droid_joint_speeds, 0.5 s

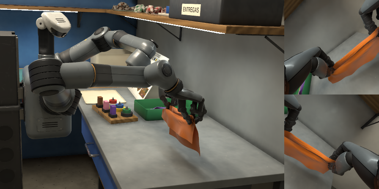R joints 66 132 -60 133 95 -40 34, 496 -410 170, 18 0 -98, 98 -2 18, 0, tips 15 38 122, 24 51 125, 6 57 121, -14 43 56. L joints 127 17 -86 73 -98 78 -95, 495 -228 167, 17 -1 -99, -99 3 -17, 0, tips 13 -44 121, 24 -53 126, 6 -61 121, -14 -43 56. Torso joints 459. Base. Camera -90 -1466 549, 34 91 -24, 94 -34 5

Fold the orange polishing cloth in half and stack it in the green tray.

[0.00, 0.01, 0.00, 0.01, 0.01, 0.00, 0.00, 1.00, 0.000, 0.000, 0.000, 0.000, 0.000, 0.000, 0.000, 0.000, 0.000, 0.000, 0.000, 0.000, 0.00, 0.00, 0.00, 0.01, 0.00, 0.00, 0.01, 1.00, 0.000, 0.000, 0.000, 0.000, 0.000, 0.000, 0.000, 0.000, 0.000, 0.000, 0.000, 0.000, 0.000, 0.123, 0.000, -0.001]
